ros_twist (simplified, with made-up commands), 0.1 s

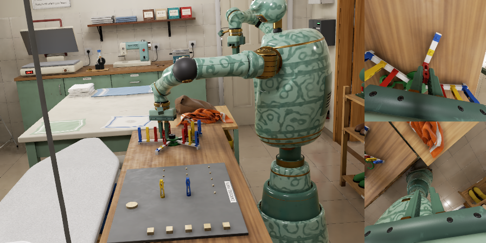R 298 -159 329, 0 0 -100, 0 -100 0, 21. L 487 290 61, 0 1 -100, 98 18 0, 12. Base. Camera -371 1798 598, 44 -86 -27, -90 -44 -7

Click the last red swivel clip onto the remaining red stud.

right_twist: {linear: {x: 0.000, y: 0.000, z: 0.000}, angular: {x: 0.00, y: 0.00, z: 0.00}}
right_gripper: {position: 0.021}
left_twist: {linear: {x: 0.000, y: -0.002, z: -0.021}, angular: {x: -0.01, y: 0.01, z: -0.34}}
left_gripper: {position: 0.000}
cmd_vel: {linear: {x: 0.000, y: 0.000}, angular: {z: 0.00}}
